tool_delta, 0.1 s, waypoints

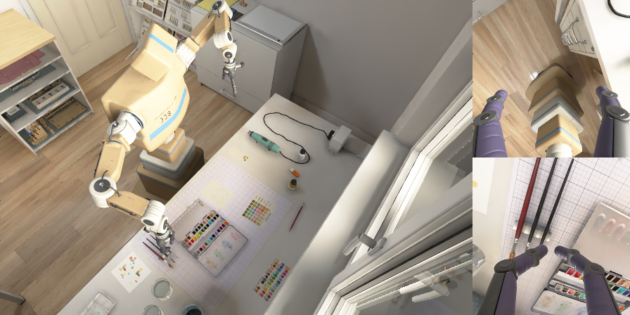R -261 1354 420, 6 100 -5, 33 3 94, 9, tips 0 -13 146, 0 12 146. L -9 1230 1291, 0 100 0, 45 0 -89, 126, tips 0 75 146, 0 -74 147. Base. Camera 1406, 2 84 55, 100 -2 0

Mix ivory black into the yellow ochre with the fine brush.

R525494505500499528499t500500499i500500500 L500500500 B500500500
